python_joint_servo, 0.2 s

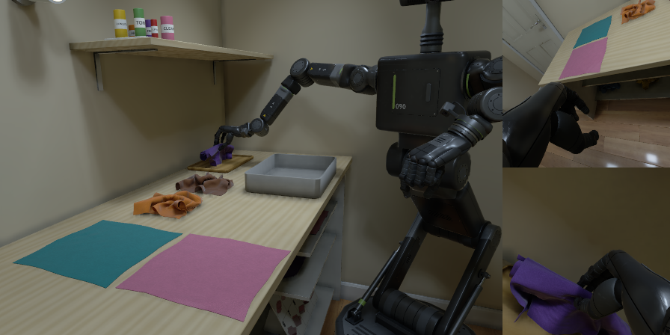R joints 11 99 -64 82 -23 -45 157, 321 -814 893, 38 -51 -77, 42 -65 64, 11, tips 15 24 125, 23 50 125, 3 50 127, -13 56 121, -28 49 109. L joints 45 72 -46 124 67 -55 26, 424 240 944, 3 -13 -99, -90 42 -9, 19, tips 15 -23 124, 16 -70 125, 6 -43 74, -10 -40 66, -21 -39 59. Torso joints 294. Base. Camera 1149 658 1191, -55 -80 -24, -82 57 -2
right.servo_j([0.190, 1.727, -1.118, 1.427, -0.398, -0.778, 2.734])
right.gripper.move(0.011)
right.move_thumb(0.015, 0.024, 0.125)
right.move_index(0.023, 0.050, 0.125)
right.move_middle(0.003, 0.050, 0.127)
right.move_ring(-0.013, 0.056, 0.121)
right.move_little(-0.028, 0.049, 0.109)
left.servo_j([0.782, 1.256, -0.800, 2.173, 1.163, -0.961, 0.459])
left.gripper.move(0.019)
left.move_thumb(0.015, -0.023, 0.124)
left.move_index(0.016, -0.070, 0.125)
left.move_middle(0.006, -0.043, 0.074)
left.move_ring(-0.010, -0.040, 0.066)
left.move_little(-0.021, -0.039, 0.059)
torso.move(0.294)
base.move(0.000, 0.000, 0.000)

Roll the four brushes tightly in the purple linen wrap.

right.servo_j([0.180, 1.759, -1.138, 1.484, -0.375, -0.771, 2.743])
right.gripper.move(0.000)
right.move_thumb(0.016, 0.041, 0.121)
right.move_index(0.021, 0.042, 0.122)
right.move_middle(0.004, 0.044, 0.124)
right.move_ring(-0.012, 0.055, 0.122)
left.servo_j([0.781, 1.257, -0.800, 2.172, 1.164, -0.959, 0.457])
left.move_index(0.016, -0.071, 0.125)
left.move_middle(0.006, -0.044, 0.074)
left.move_ring(-0.010, -0.041, 0.066)
